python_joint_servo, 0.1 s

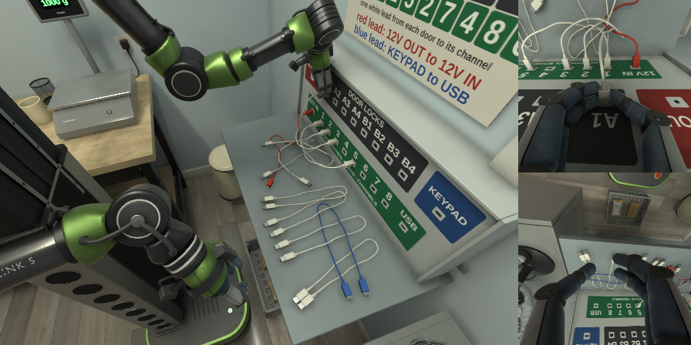R joints -9 -51 140 -42 -71 -77, 250 -261 166, 36 8 -93, -21 98 0, 23, tips 0 -21 146, 12 20 147, -12 20 147. L joints -11 23 88 -40 -98 -92, 646 185 220, 22 -5 -97, 13 99 -2, 13, tips 0 15 145, 12 -15 146, -12 -14 147. Torso joints 822. Base. Camera 267 -428 657, 16 62 -76, 95 -30 -5
right.servo_j([-0.164, -0.889, 2.440, -0.728, -1.241, -1.344])
right.gripper.move(0.023)
right.move_thumb(0.000, -0.021, 0.146)
right.move_index(0.012, 0.020, 0.147)
right.move_middle(-0.012, 0.020, 0.147)
left.servo_j([-0.184, 0.400, 1.535, -0.692, -1.711, -1.613])
left.gripper.move(0.013)
left.move_thumb(0.000, 0.015, 0.145)
left.move_index(0.012, -0.015, 0.146)
left.move_middle(-0.012, -0.014, 0.147)
torso.move(0.822)
base.move(0.000, 0.000, 0.000)

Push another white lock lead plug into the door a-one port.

right.servo_j([-0.169, -0.893, 2.442, -0.731, -1.241, -1.337])
left.servo_j([-0.168, 0.240, 1.828, -0.630, -1.729, -1.467])
left.gripper.move(0.019)
left.move_thumb(0.000, 0.018, 0.145)
left.move_index(0.012, -0.019, 0.146)
left.move_middle(-0.012, -0.018, 0.147)
